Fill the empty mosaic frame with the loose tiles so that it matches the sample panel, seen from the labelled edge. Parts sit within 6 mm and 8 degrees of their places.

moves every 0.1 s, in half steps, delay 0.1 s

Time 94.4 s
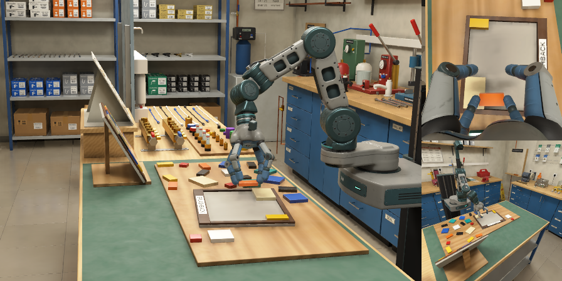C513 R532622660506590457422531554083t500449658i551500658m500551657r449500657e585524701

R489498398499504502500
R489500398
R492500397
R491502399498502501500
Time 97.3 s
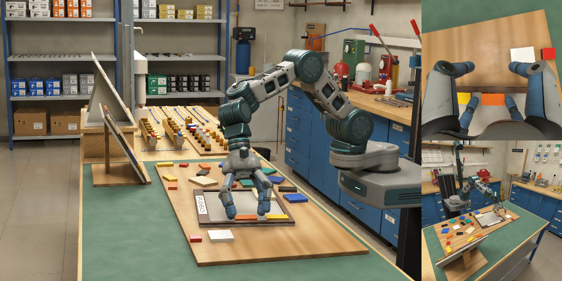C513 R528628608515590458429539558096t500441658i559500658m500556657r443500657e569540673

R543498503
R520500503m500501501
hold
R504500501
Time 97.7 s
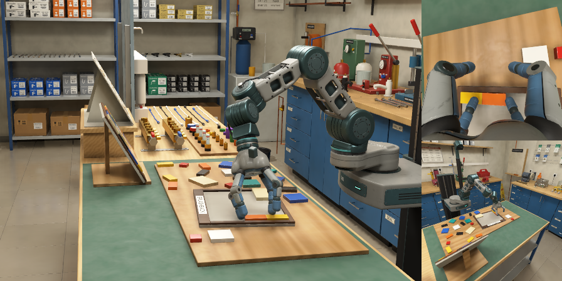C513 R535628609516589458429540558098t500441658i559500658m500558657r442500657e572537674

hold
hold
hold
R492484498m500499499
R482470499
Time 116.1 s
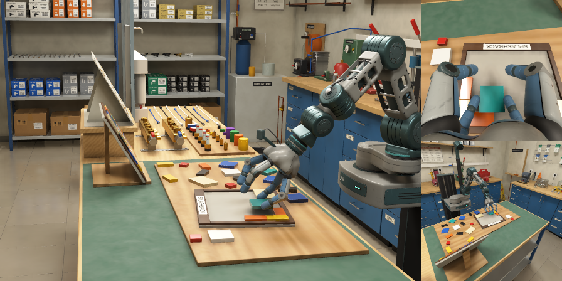C513 R534624634436576495548546575084t500449657i551500657m500552657r449500657e624528663

hold
hold
R499502502
R501508502
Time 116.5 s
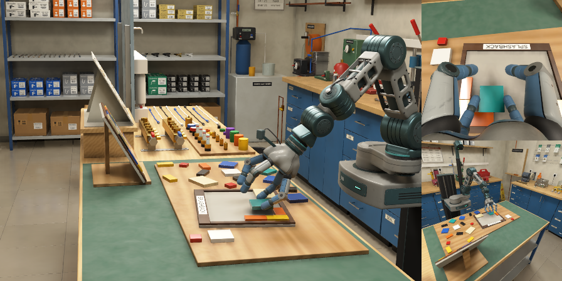C513 R534624634436576494548546575083t500449657i551500657m500551657r448500658e624528663

R501514502
R502516501r509500498
R500516500
R500512500t500494500i506500500m500498500r503500499
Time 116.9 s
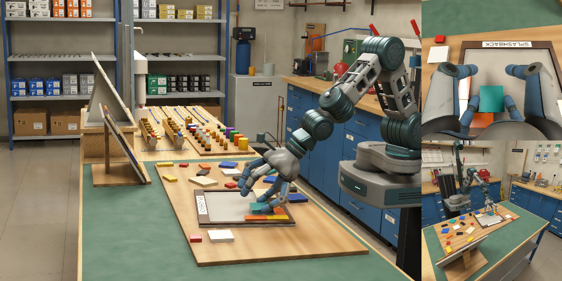C513 R534627634436576495548546575083t500449657i551500657m500551657r448500658e623529662

Rt500491500i510500500m500503500r497500499
R499496502498500499500i509500500m500504500r496500499
R497490505484500498500m500505500r495500500
R495488503472500497500t500501500i501500500r497500500
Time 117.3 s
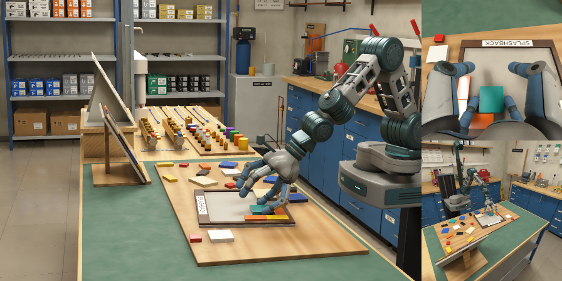C513 R534628634436576493548547574094t500441657i559500657m500554658r445500657e623529662

R497490479478500498500t500501500i499500500m500503500r497500500
R502496453m500502500r498500500
R505500458m500501500
R501502480
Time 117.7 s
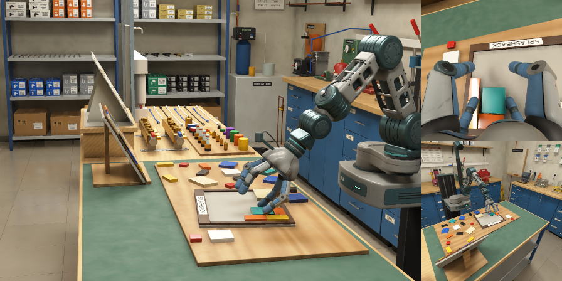C513 R534626628437576484549555568098t500441657i559500657m500558658r442500657e622528664

R499500496
hold
hold
R501500498
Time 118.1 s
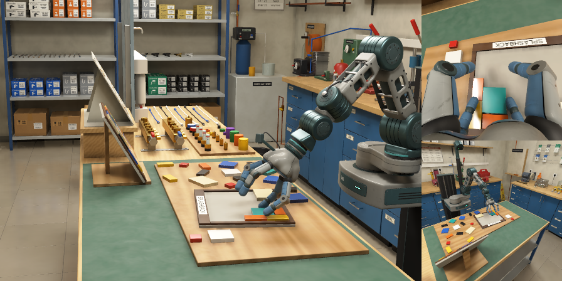C513 R534626627437576484549555568099t500441657i559500657m500560658r442500657e622529663

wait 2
R500486508m500498499
R496472515
R486470505m500498500
R475478483502502499500t500506500i494500500m500494500r506500500
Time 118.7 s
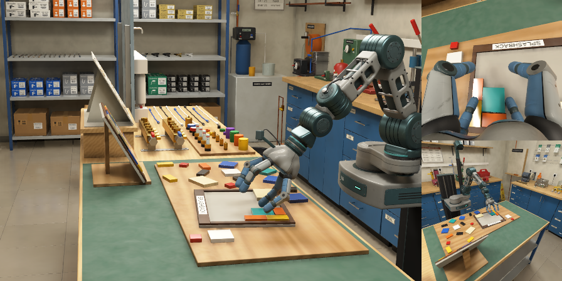C513 R533623629437576484548555568098t500441657i559500657m500558657r442500657e624527664

R463488461504500499500t500512500i488500500m500488500r512500500
R451494448506500502500t500512500i488500500m500488500r512500500
R443498440506500502500t500512500i488500500m500488500r512500500
R439500433506500502500t500512500i488500500m500488500r512500500
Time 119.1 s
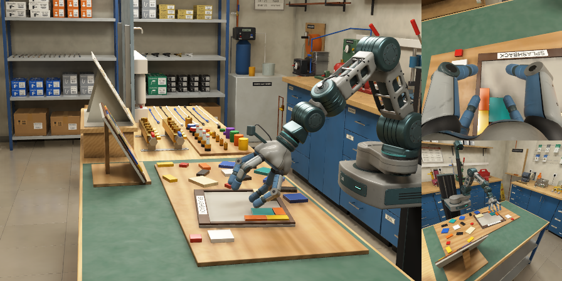C513 R526620622437576486549553569079t500451658i550500658m500549657r451500657e619530660

R435500432506500502500t500505500i495500500m500496500r504500500
R435502432506500502500t500506498i490500498m500491498r509500498
R437506432506500502500t500504500i495500500m500496500r504500500
R437508432506500502500
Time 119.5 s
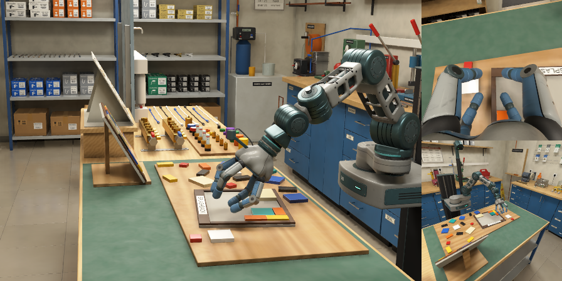C513 R512620607437577490549550572060t500461657i540500657m500540657r460500657e606539650

R435508432503500503500t500502500i496500499m500497500r503500500
R435510433503500503500t500510496i484500494m500484495r516500495
R445512442504500501500t500500501i499500500m500500501r501500500
R458512454503498503500t500498501r498500501
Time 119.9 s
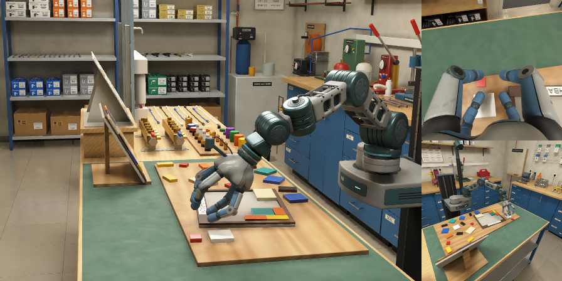C513 R498622593437577494549547573048t500466656i533500656m500533656r467500656e593554639

R475512469501498502500i508500503
R486512482m500504501
R492508492499500502500
R497504497
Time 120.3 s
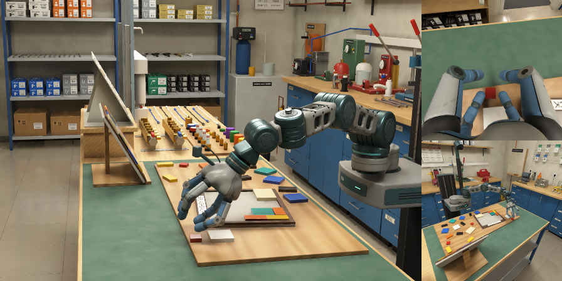C513 R492626586437577495549545575052t500464657i535500657m500535658r465500657e585567634

R501502498
hold
hold
hold
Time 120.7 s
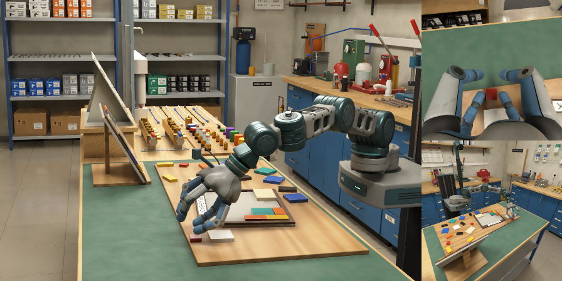C513 R492626585436577495549545575052t500464657i535500657m500536658r465500657e585568634

hold
R501514498500496500500
R501528498500494500500
R500528500
R501522498
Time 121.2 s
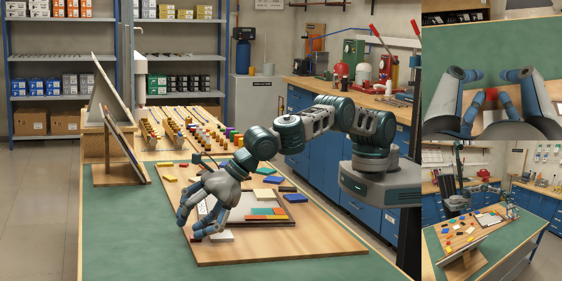C513 R492630585436577494547545576052t500464657i535500657m500536658r465500657e585568634

R500516500
R500510500t500505500i496500500m500495500r504500500
R499508502
R500510500i496500500m500496500
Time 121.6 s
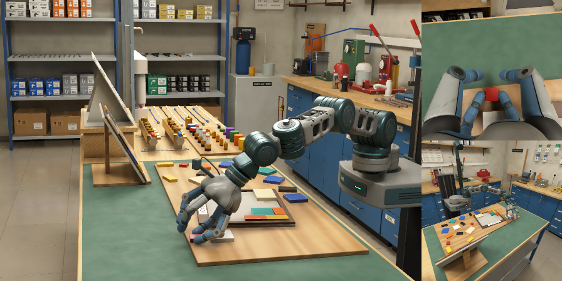C513 R492633585436577494547545576047t500467657i534500657m500533657r467500657e585569634

Rt500505500i496500500m500501500r499500500
Rt500505500i496500500
Ri496500500
Rt500501499i498500499m500497500r502500500
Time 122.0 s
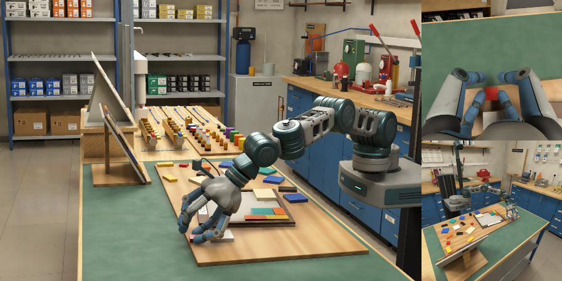C513 R492633585436577493547546576040t500473657i529500657m500531657r468500657e585569634

Rt500506497i489500495m500488496r512500496
Rt500512494i480500491m500478491r522500492
R498494501t500516492i475500487m500472486r528500487
R499478502t500511495i483500491m500474488r526500488
R503464513t500503499i494500497m500476489r524500489
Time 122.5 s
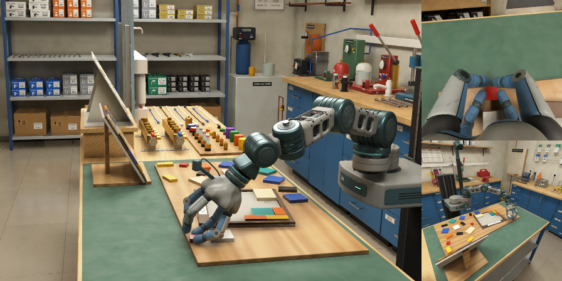C513 R492633585436577494547545576026t500484652i512500650m500529656r471500656e585569634

R509458527t500496502i505500503m500482492r518500492
R517462548t500491504i513500507m500491497r509500497e531442525
R523472564t500487505i519500508m500499500r501500500e538434535
R531482580500502500500
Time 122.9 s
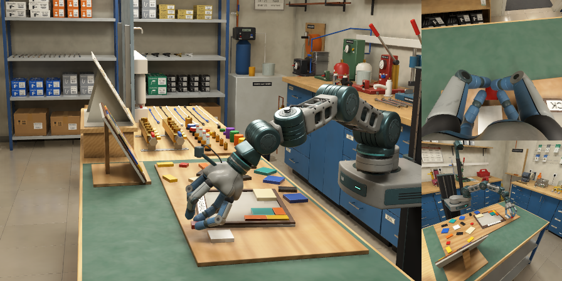C513 R493625590436577493547546576027t500483652i512500650m500529656r470500656e589559637

R532492591t500494503i510500504m500498500r502500500
R531500589t500497501m500497500r503500500
R528506575501502498500t500498501i502500502
R522508559m500496500r504500500
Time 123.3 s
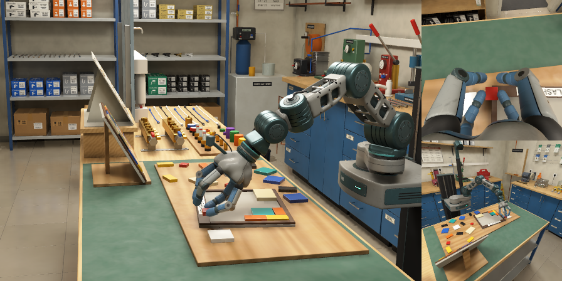C513 R500623609435576493547546575039t500473657i527500656m500531658r468500658e598545647

R516510543t500498501i502500501m500497500
R509510529i502500500m500497499
R504510516r504500499
R502508507
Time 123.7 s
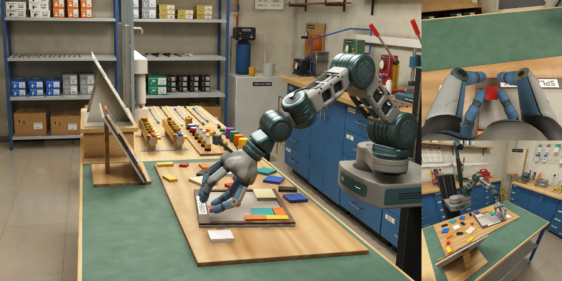C513 R504625619436576494548546575041t500471658i529500658m500531659r469500658e601541652

R501506504m500496498r505500498
R499504502
Rm500495498
R500500500r505500498
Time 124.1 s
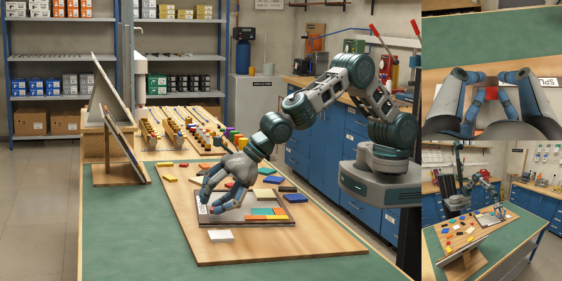C513 R504626620436577494548546575042t500471658i530500657m500531658r469500658e601541653

hold
hold
R502504501m500494498r505500498
R504508499
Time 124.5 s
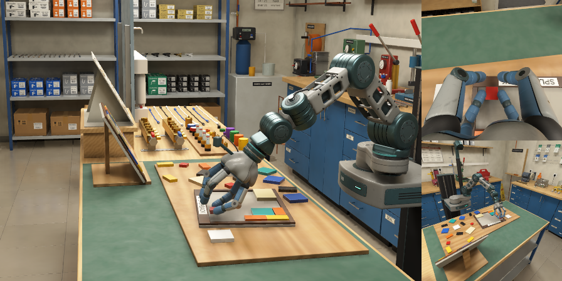C513 R504626620436577494548546575041t500471658i530500657m500531658r469500658e601541653

R502514499r506500498
R500518500m500493498
R496516501
R494512500t500494500i506500500m500499498r500500498
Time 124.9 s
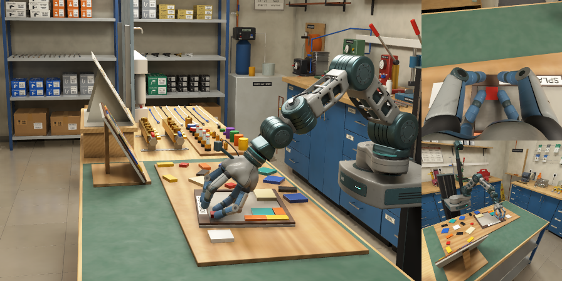C513 R505630619436577494548545575041t500471658i530500657m500531658r469500658e600542652

Rt500490500i510500500m500505499r495500499
R498498499498500499500i509500500m500506499r494500499
R497492503486500498500m500507499r493500499
R494490507471502499500t500501500i500500499m500503500r497500500
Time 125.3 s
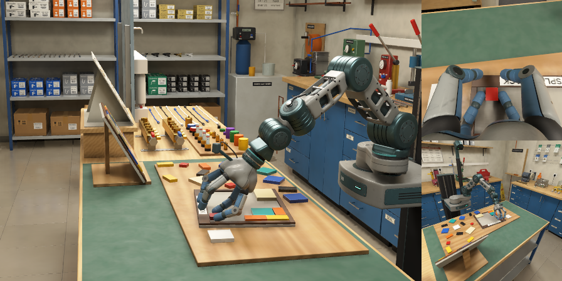C513 R504630619436577493548547574055t500461658i538500657m500535657r465500657e599542652

R497492505468502498500i499500500m500501501r499500501
R501494496474500497500
R502496478486498498500
R502498468
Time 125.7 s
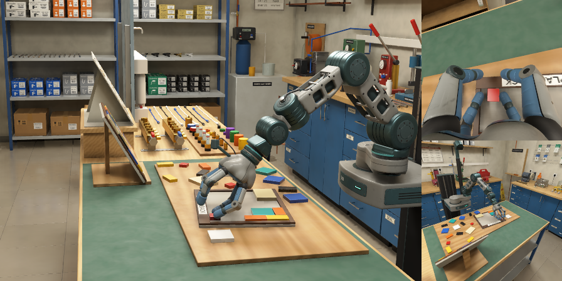C513 R503629619437575478549560563055t500463658i538500657m500537657r463500657e598539658

R503500472
R502500486
R500500494
hold
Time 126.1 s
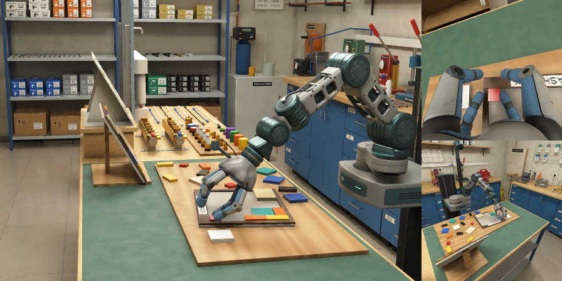C513 R504629614437575478549560563055t500463658i538500657m500538658r463500657e598540656

hold
hold
hold
R500486508
R501470519m500498499
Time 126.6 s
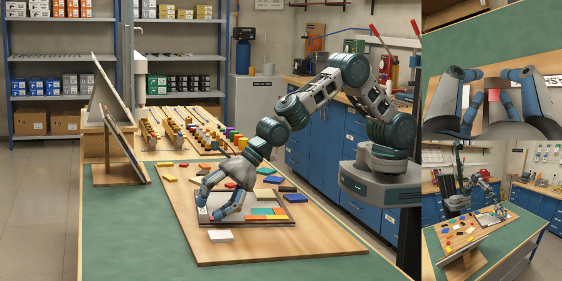C513 R504629614437575478549560563056t500463658i538500657m500538658r463500657e598540656

R502470532
R506480539502498501500t500501500i499500500r501500500
R511488554504494499500t500505499i494500499m500494499r506500499
R517490570504492499500t500501500i499500500m500501501r501500500
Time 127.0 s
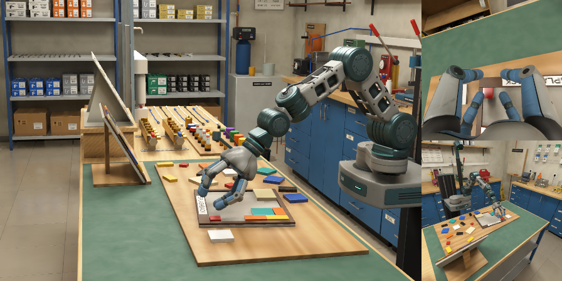C513 R505623621437575477548560564054t500464658i537500657m500536657r463500657e601536660

R519494587504492499500i499500500m500500501
R520496592506490502500
R519498594506490502500e519482546
R519500596506490500500e515484545
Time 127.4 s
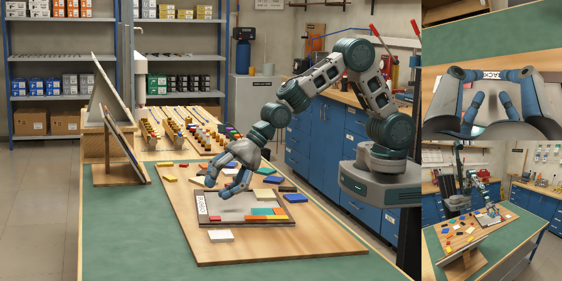C513 R509622639438575476543558570052t500465658i535500657m500536658r464500657e605531669

R520500596506490500500e511486544
R520500596506490500500e512486542
R520500596506490500500e512488540
R520500596506490502500
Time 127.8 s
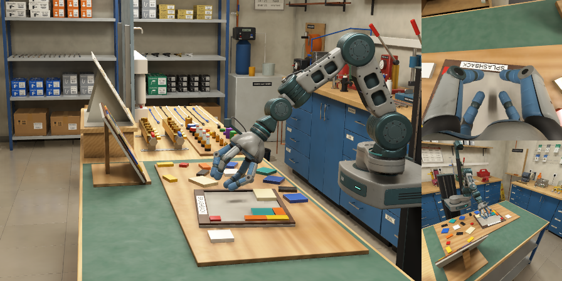C513 R514622660440576475537554575052t500464658i535500657m500536658r464500657e608527679

R520502596506490502500
R520500596506490500500
R520500596506490500500
R520502596506490502500
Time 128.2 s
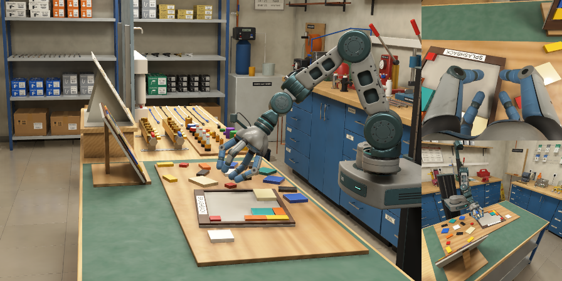C513 R519622681441576474530551580052t500464658i535500657m500536658r464500657e610525687

R520504596504490501500
R521506594504490501500
R520508596506490502500
R519508594506490502500
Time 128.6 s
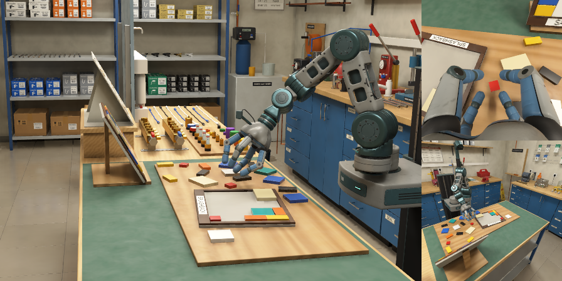C513 R523622701441576473523548584052t500464658i535500657m500536658r464500657e608525696

R517510579504492501500e490514545
R515512562504494501500
R510512540
R506512526502498501500
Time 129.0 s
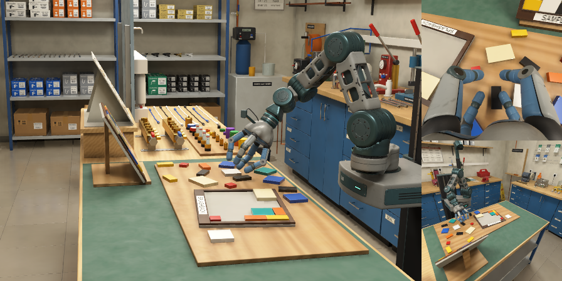C513 R527624717442577472518545587052t500464658i535500657m500536658r464500657e606527705

R501508513
R501504502
hold
R500502500
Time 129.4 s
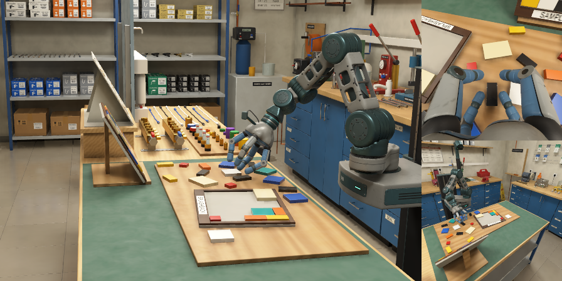C513 R528626719442577472517545588052t500464658i535500657m500536658r464500657e605528708

hold
hold
R498514499
R496528499
R498530499498498499500
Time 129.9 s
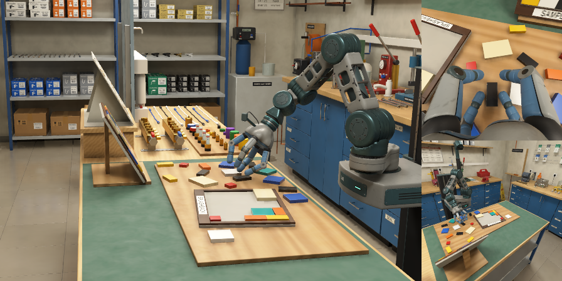C513 R527628719442577472517545588052t500464658i535500657m500536658r464500657e604529709

R500524500
R500516500500500500500
R500510500t500506500i496500500m500494500r505500500
R500510500
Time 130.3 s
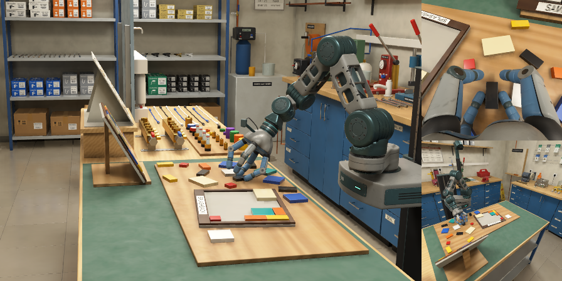C513 R527632719442576471516546587051t500465658i535500657m500535657r465500657e602531712

R500512500i496500500m500495500
Rt500505500i495500500m500502500r498500501
Rm500502500
Ri496500500
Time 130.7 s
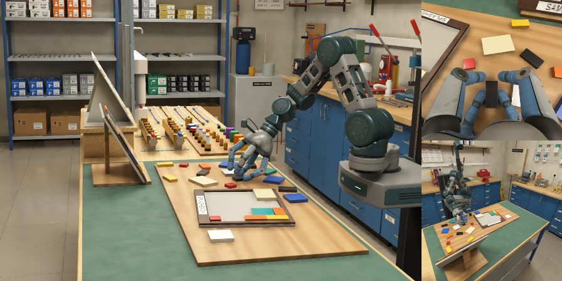C513 R527633719442576471516545588040t500472658i530500657m500531657r469500657e601531712

Rt500503498i495500498m500494498r505500499
R500506500t500508496i488500495m500485495r513500496
R500492500t500512494i482500491m500478491r520500492
R499476496t500511495i484500492m500478491r521500491
R499462481500494500500t500506497i490500495
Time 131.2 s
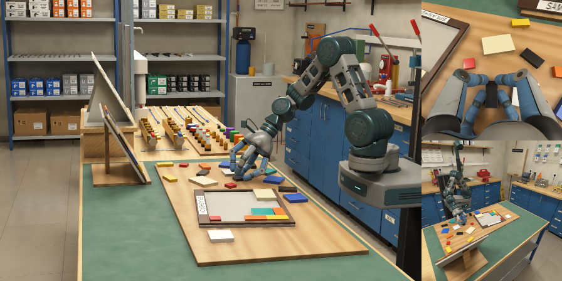C513 R527633719443577471517546587030t500480654i519500653m500529656r470500657e602531712

R497460462500486500500t500501500i498500500m500481492r519500492
R495466441500478500500t500497501i503500502m500484493r517500493
R495476424500472500500t500497502i505500503m500485494r516500494
R494484410500468500500t500495503i507500504m500488496r513500496
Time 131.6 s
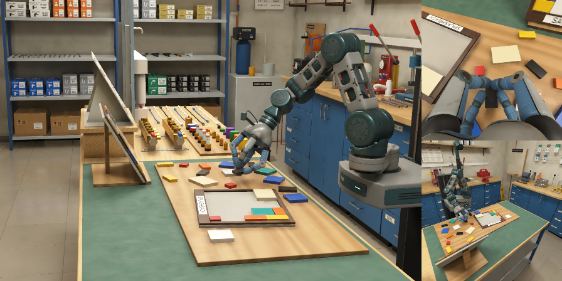C513 R527625711446577466508545589024t500485652i511500650m500528656r470500657e604528706

R493490401499464502500t500492504i511500505m500495499r507500499
R492494397500462500500t500490504i513500506m500499501r503500500
R494498397500462500500t500492503i511500504m500499501e483512479
R494500397498462499500r505500499
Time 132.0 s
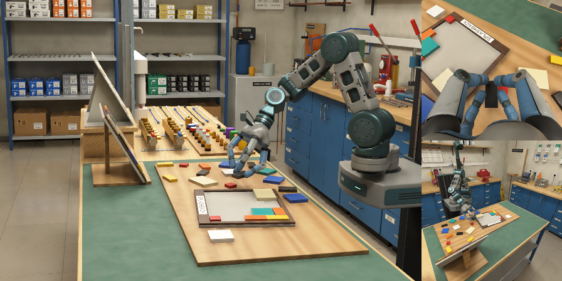C513 R526623690456577453485545588034t500477656i521500655m500530657r468500658e602528701

R494500397498464499500i503500501
R493500399500464500500t500499500m500496499r506500499
R493498399499462502500t500498500i502500500m500496498r504500499
R494498397499462502500i502500500r504500499
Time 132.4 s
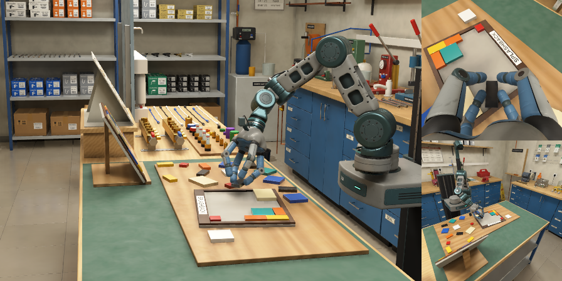C513 R524623667471577443462545581040t500472658i528500657m500531659r469500658e596531696

R493500399498464499500
R493502399498464499500m500495498r505500498
R493504401499464502500e451534467
R494506412499468502500m500495498e457532468
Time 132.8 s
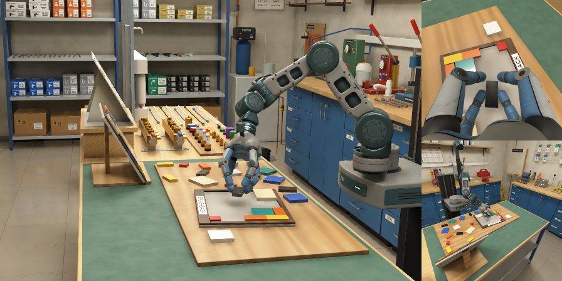C513 R523623645489577437441546566041t500471658i530500657m500531658r469500658e586535690

R497506423498472499500e459530473
R496506443498478499500m500494498r505500498
R498510460499486502500
R498510475499492502500m500494498
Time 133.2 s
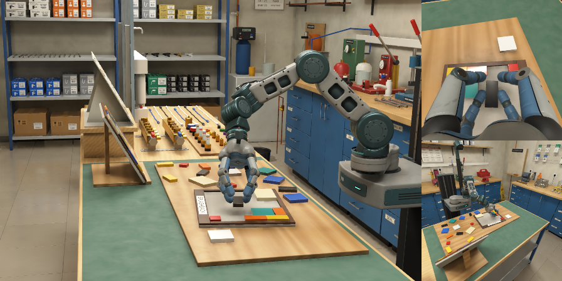C513 R523624628503577436428546552041t500471658i530500657m500531658r469500658e577542684

R500508485498494499500r506500498
R497506495m500493497
R500504500
R502502501
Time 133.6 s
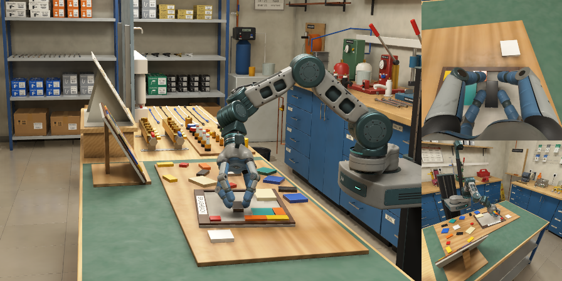C513 R522626624506576436425546548041t500471658i530500657m500531658r470500658e574544682

Rm500493498
Rr506500497
Rr507500497
R500500500
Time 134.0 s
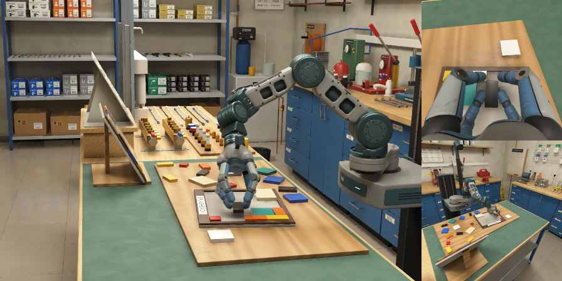C513 R523626624505576436425546548041t500471658i530500657m500531657r469500658e574544682

R499504502500496500500m500492498
R499508502500494500500
R499514504
R499516502m500492497
